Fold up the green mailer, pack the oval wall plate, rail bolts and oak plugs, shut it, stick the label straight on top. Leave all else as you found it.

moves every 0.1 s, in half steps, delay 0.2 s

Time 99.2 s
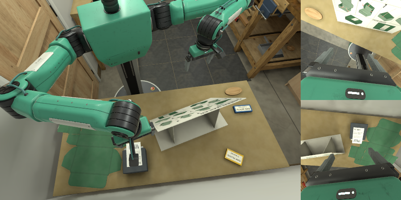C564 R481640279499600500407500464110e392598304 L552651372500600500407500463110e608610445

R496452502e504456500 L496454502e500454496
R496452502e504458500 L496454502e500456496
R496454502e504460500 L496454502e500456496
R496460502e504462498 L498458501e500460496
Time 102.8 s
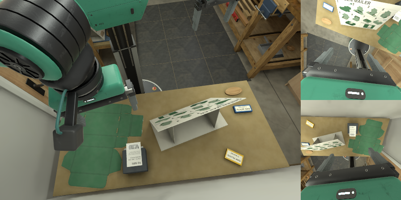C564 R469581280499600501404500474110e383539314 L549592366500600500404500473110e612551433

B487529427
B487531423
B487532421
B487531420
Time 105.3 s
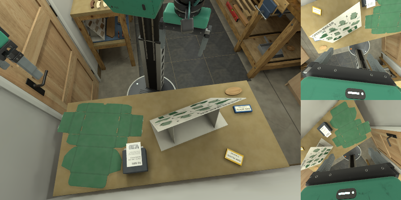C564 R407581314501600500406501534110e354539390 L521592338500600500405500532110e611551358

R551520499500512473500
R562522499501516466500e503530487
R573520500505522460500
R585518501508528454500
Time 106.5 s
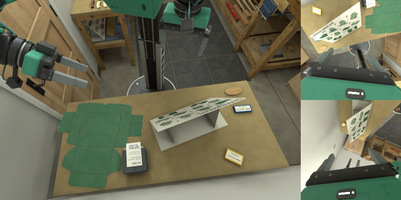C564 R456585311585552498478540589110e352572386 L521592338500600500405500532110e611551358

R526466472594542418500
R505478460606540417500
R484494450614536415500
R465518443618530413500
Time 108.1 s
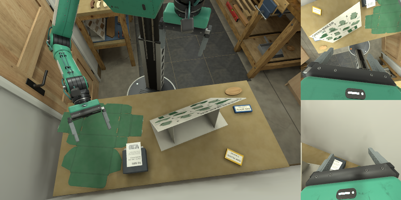C564 R439654287534543417412483455110e372643412 L521592338500600500405500532110e611551358

R493614577571528490500e538522504
R494600583566526494500e537520502
R494584583560522499500e534516501
R489570581555520504500e532512498
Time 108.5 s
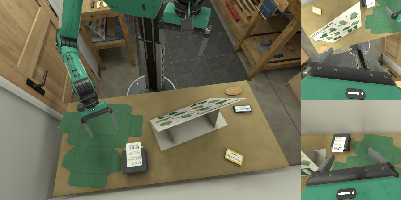C564 R438679302525577442404511473110e378648415 L521592338500600500405500532110e611551358

R486550571550518507500e530508492
R483538564543518510500e526506489
R480526554537514511500e522502487
R478516546533512513500e522500485
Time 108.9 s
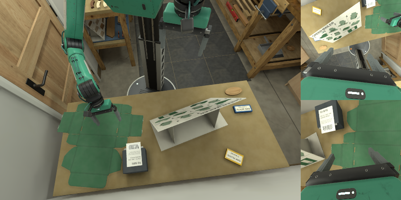C564 R435691317516594471401514492110e383651416 L521592338500600500405500532110e611551358

R477510540529510513500e520498481
R481504534524508513500e518498482
R485500528519506511500e514496484
R486498522513506509500e514496487
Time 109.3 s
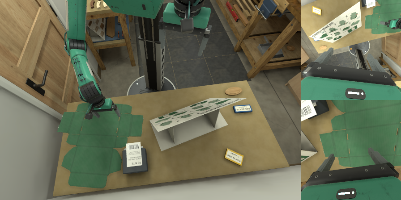C564 R431694326506599490400506502110e386652414 L521592338500600500405500532110e611551358

R487498520511506508500e512496488
R491498513509504505500e510496488
R493498508506502504500
hold
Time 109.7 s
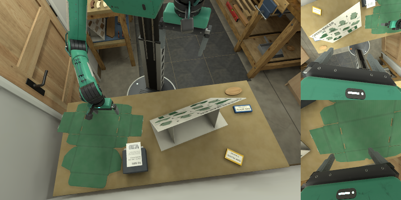C564 R429694329501600498400501506110e388651413 L521592338500600500405500532110e611551358

hold
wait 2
R500498504
R498498505
R498498505
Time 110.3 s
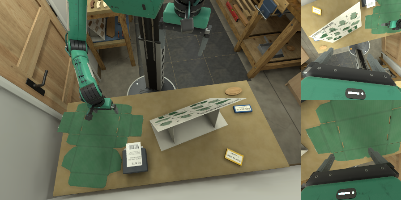C564 R429694329500600500400500507110e388651413 L521592338500600500405500532110e611551358

hold
hold
L476534514499514498460
L453570523497526499460
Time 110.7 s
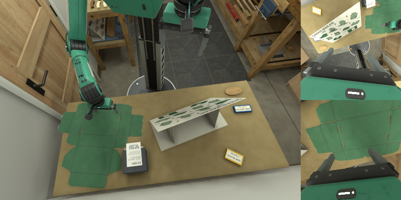C564 R429694330500600500400500507110e388651413 L521592338500600499406500533110e611551358

L443586528497532499460
L442584526497532499473
L443584528499532498500e448512448
L443586530497532499500e440516447
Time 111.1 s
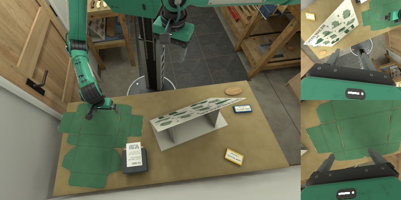C564 R429694330500600500400500507110e388651413 L509611344501600498416502554056e603553349

L443584530498532501500e441524449
L444584527498532501500e435530449
L443586526497532499500
L443586528497532499500
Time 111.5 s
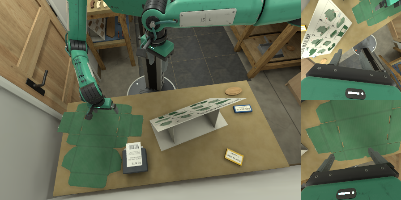C564 R429694330500600500400500507110e388651413 L498629349501600497431503572056e589557337

L443586528497532499500
L444584527497532499500
L443586528498534501500e419548466
L443586528498534501500
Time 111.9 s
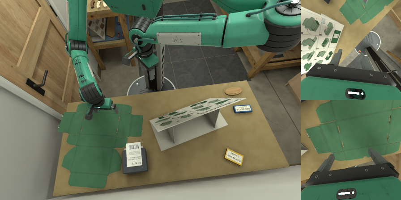C564 R429694330500600500400500507110e388651413 L488645354502600495447505585056e571566328

L444584527497532499500
L444584527497532499500
L444586527497532499500
L444584527497532499500e420550495
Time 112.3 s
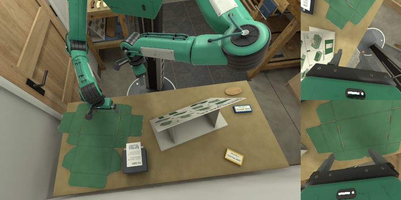C564 R429694330500600500400500507110e388652413 L476664359501600493469507595056e553578323

L444584527497532499500
L442586526497532499500
L443586528500532500500
L448580526500530500500
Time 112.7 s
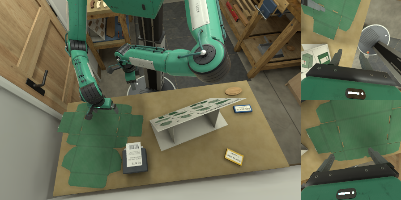C564 R429694330500600500400500507110e388651413 L464682364500600492492508599056e535589323

L468548516498518501500
L488516508498508501500
hold
L499498503
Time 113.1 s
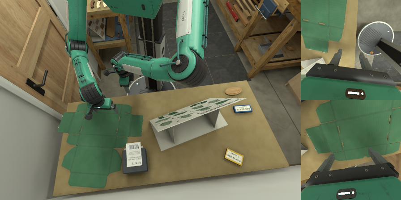C564 R429694330500600500400500507110e388651413 L457693367499600491507509599056e526597326

B501499500
B507494500
B518485499
B530476499
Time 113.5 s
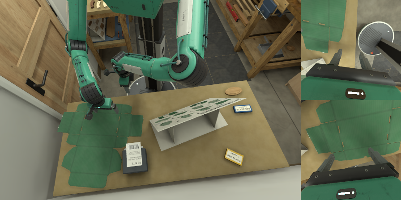C564 R428693329499600500400499507110e387651412 L456693367499600491506509599056e525597325

B539469499
B543465499
B541467499
B533473499
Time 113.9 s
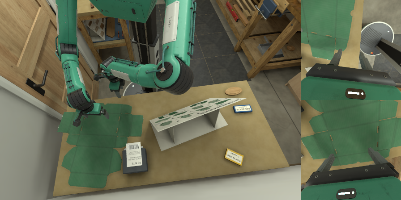C564 R411694319500600501400500507110e370651402 L439693356499600492507508599056e508597315

B522482499
hold
hold
hold
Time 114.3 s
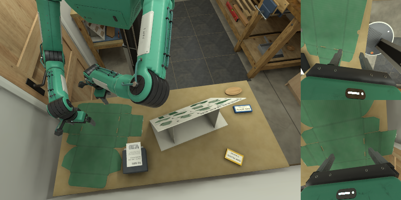C564 R399694313500600500400500507110e360651396 L427693350500600491507509599056e497597308

hold
hold
hold
hold
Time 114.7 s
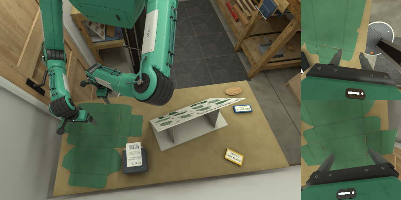C564 R400694313500600500400500507110e360651396 L429693351499600491507509599056e498597308

hold
hold
hold
R501506502500500500490 L501504502
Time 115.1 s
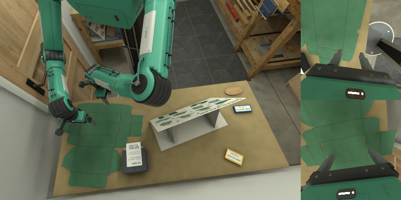C564 R400694313500600500400500507110e360651396 L429693350499600491507509599056e497597308

R500540500 L498534501
R500578500 L498566501
R499598503 L501582502
R501596502 L502584504e489548519
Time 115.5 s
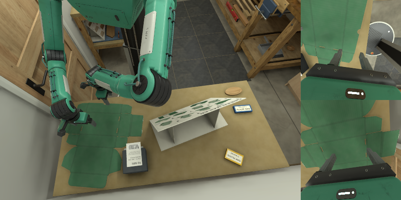C564 R400702313500600501400500507100e362652397 L428700350499600491507509599056e497602309

R500580504 L502578504e487544520
R502558504 L501568502e489540519
R501538502 L499548503
R501526502 L499528503
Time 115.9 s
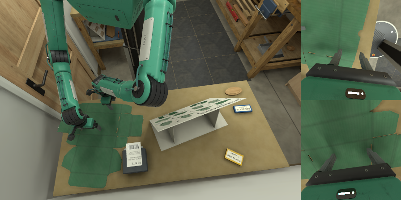C564 R400720313500600501400500507100e365654398 L428718350500600491507509599056e495611314

R499522503 L500512500
hold
hold
R499526503 L503504492500494500500
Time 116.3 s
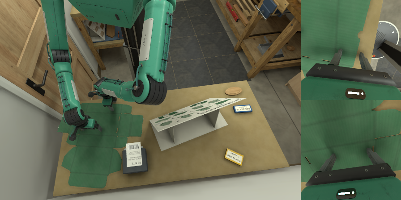C564 R400720313500600500400500507100e366654398 L428720351499600492507508599055e494613315

R499528503 L502502486497490499500
L501500479497492499500
L501500475
L500500482499498503500
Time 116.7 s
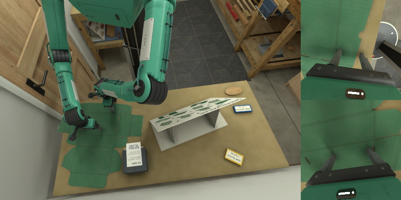C564 R400720313500600500400500507100e366654397 L428720349500600492503508600056e495613315

L500498491498498505500
L500496491497498517500
L500494491495500527500
L500492491490506529500
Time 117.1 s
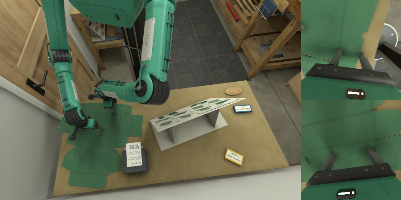C564 R400720313500600500400500507100e366654397 L428720348495600492502508600057e499613314

L498488492484512526500
L498484492477508516500e522508505
R500528504500498500500 L498480492473500509500e504508505
R498528505 L499474489477496503500
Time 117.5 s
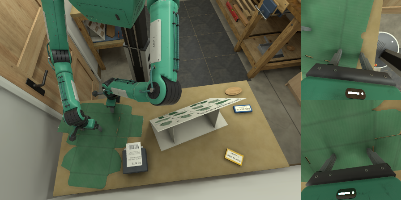C564 R400720312500600500400500508100e366654397 L428718348477596484506518598057e507615315

L498470487481496503500
L498470487490496498500
L500470487496496493500
L499470480502496486500
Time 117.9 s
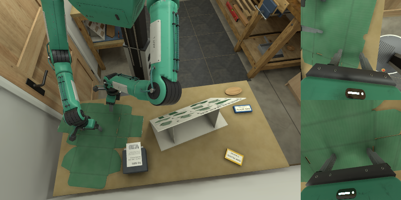C564 R400720312500600500400500508100e366654397 L428712346476593471503530595056e507615315

L498472479506496481500
R498524505 L497476475506498475500
R498522505 L495478476501500470500
L496482473497500479500
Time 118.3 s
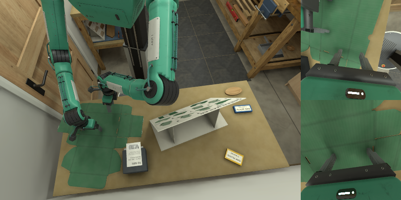C564 R400720312500600500400500508100e366654398 L428707341489596473504528596056e502609312

L498486470492500493500e481480494
L501494466488498499500
L498498461487500500500
L497502457485500501500
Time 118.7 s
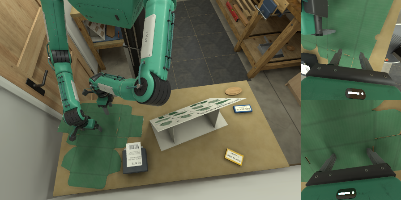C564 R400720312500600500400500508100e366655398 L427704335498595468506532594056e497605311

L498506454485500501500
L498514456487500502500
L499520458489500501500
L498526465491500500500e491508504
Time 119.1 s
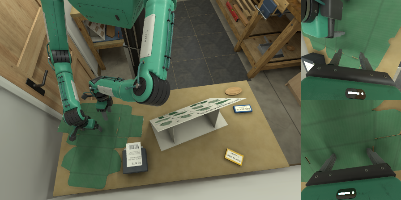C564 R400720312500600500400500508100e366655398 L426705326497591459506542591056e496605311

L498528474491500500500
L499528480494500501500
L500526487
L499520494
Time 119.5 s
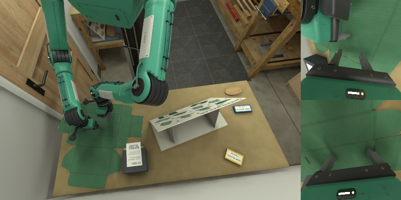C564 R400720312500600500400500508100e366654398 L426711320497588453506547588056e495608312

L499514498
L499508498
L501506497
hold
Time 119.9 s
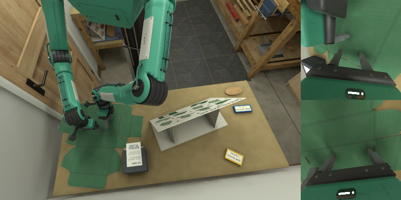C564 R400720312500600500400500508100e366654398 L426714319497588453506547588056e495610313

L500502500
hold
L498496501
L501478506506500499500
L501458515513500500500e511468486
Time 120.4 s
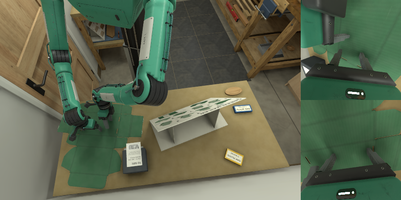C564 R400720312500600500400500508100e366654398 L426715319497588453506547588056e495610313

L502448526521500498500e520458481
L503448538529500499484e521460483
L503444556535500498500
L508442570535500498460
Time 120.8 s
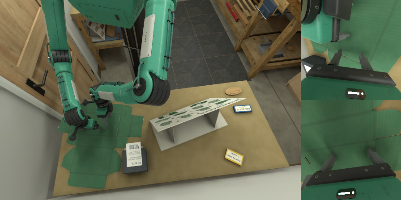C564 R400720312500600500400500508100e366654398 L427705324497594466506534594048e498602310

L524456580532500498460
L541478584528500497500e537496498
L557500584526500498500e541506502
L559516576521500498500
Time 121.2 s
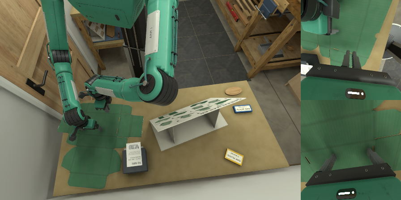C564 R400720312500600500400500508100e366654398 L430696337499599486507514599000e505598308

L549546550515500499500
L534574523508500498500
L525592506
R498522505 L519588497e503544519
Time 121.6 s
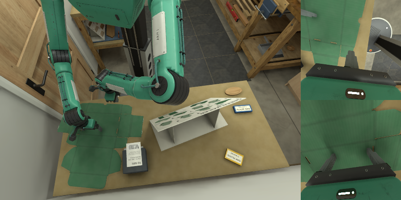C564 R400720312500600500400500508100e366654398 L442705351500600499507501600000e512605310

L512556496e501526511
Le499508503
hold
hold
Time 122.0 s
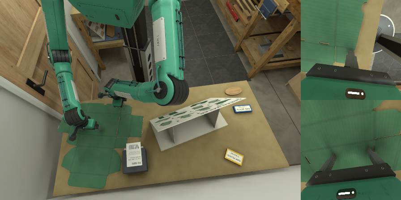C564 R400720312500600500400500508100e366654398 L444717350500600500507500600000e512611313

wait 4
L497500499
hold
hold
hold
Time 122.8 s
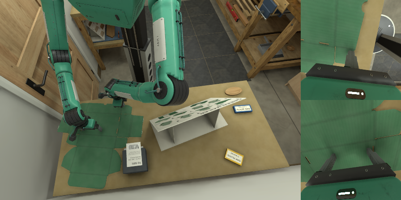C564 R400720312500600500400500508100e366654398 L444717350500600500507500600000e512611313

R498514505 L486480513496500502500
R498508505 L469462528492500502540
R499508512 L450470547487500502540
R496506520 L438492560484500499540e418534518
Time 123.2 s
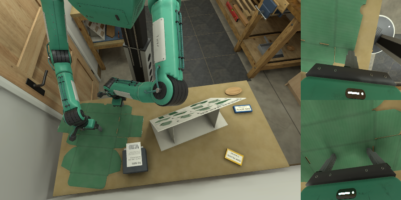C564 R400720312500600500400500508100e366655398 L440712353499600496507504600010e510611313

R494508534 L434504566482500500535e405542529
R493508546 L437504562481500503500e411538533
R493508555 L460502542487500502500e447526524
R493508559
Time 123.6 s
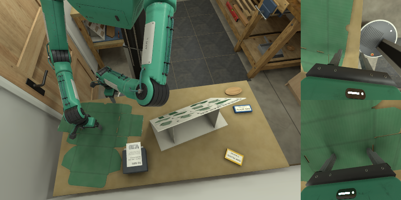C564 R400720318500600499400500507100e363656402 L427713366498599484507516598055e492619318

R494508556
R495508549
R494508538 L501500502
R495508531
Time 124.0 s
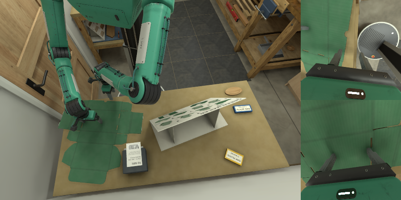C564 R399720327500600499400500506100e359658411 L427713367498599483507517598055e490620319

hold
hold
R500514509
R499520507
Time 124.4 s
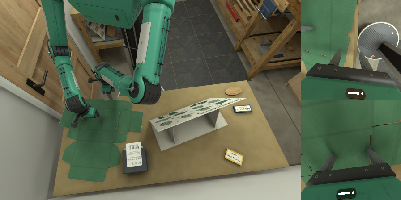C564 R398720329500600499400500506100e358659413 L426713367498599483507517598055e490620319

R499522507
hold
hold
R499522512
R498522519
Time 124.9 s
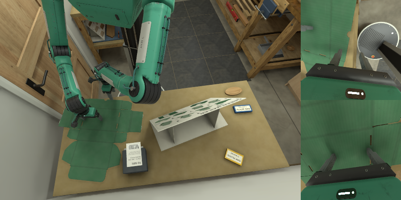C564 R398720329500600499400500506100e358659413 L427713367498599483507517598055e490620319

R496522529
R496522538
R495522545
R494522547
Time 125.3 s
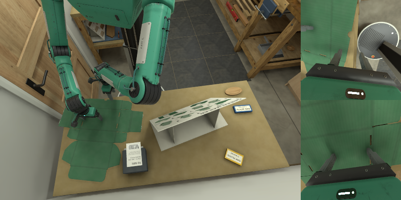C564 R398720331500600499400500506100e357659416 L427713367498599483507517598055e490620319

R494522543
R494522538
R496522533
R496522529
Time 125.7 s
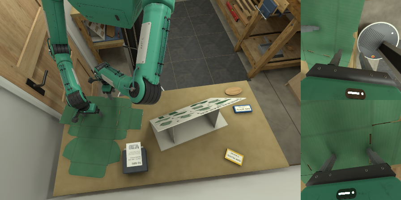C564 R398720336500600498400500506100e356660420 L427713367498599483507517598055e490620319

R497522521
hold
hold
hold
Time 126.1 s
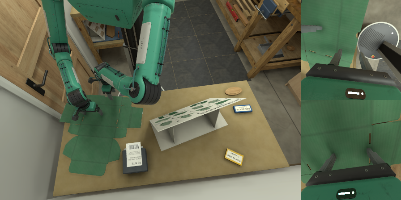C564 R397720338500600498400500506100e355660422 L427713367498599483507517598055e490620319

R497522521
R497522526
R497522526
R497520526
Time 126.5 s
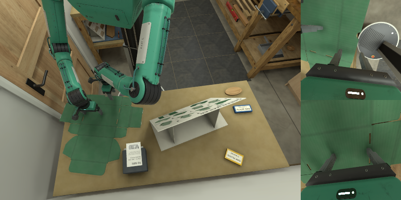C564 R397720339500600498400500506100e355660422 L427713367498599483507517598055e490620319

R496508520
R498494505e494496492 L500500500500502500500
R504488471503504501500 L504512498493504499500
R509488437500506500500 L510522497487506500500
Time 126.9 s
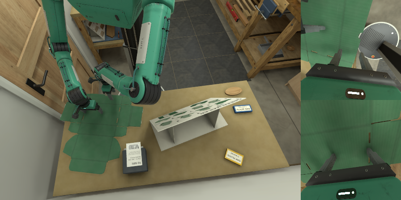C564 R397720341500600500400500506100e354660423 L426713367498599483507517598055e490620319

R511498441 L509518500
R506510463500502500500
R504518485
R502520499
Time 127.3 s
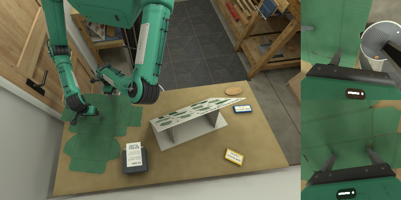C564 R398720330500600500400500509100e358659414 L428716366498597477510523597055e489622321

R499520503
hold
hold
hold
